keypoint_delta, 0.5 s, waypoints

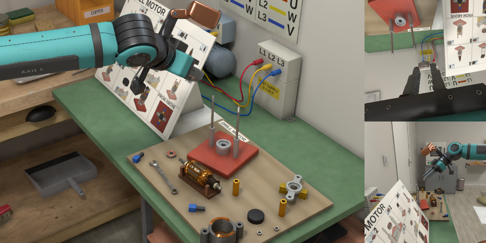R 24 601 1076, 53 63 57, -73 0 68, 23. Camera 853, 0 56 83, 100 0 0

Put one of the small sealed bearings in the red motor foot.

R571530486472499528504499494
